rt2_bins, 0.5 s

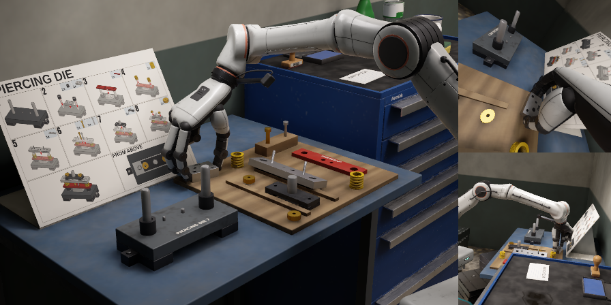R 698 298 36, 0 -1 -100, -2 100 -1, 62, tips 21 25 176, 33 108 178, 9 108 178, -14 57 85, -30 57 77. Base. Camera -554 966 645, 80 -47 -38, -51 -86 -1

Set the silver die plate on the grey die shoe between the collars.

0 128 128 139 127 127 53 167 128 128 128 128 128 128 128 128 128 127 128 126 128 129 126 128 128 128
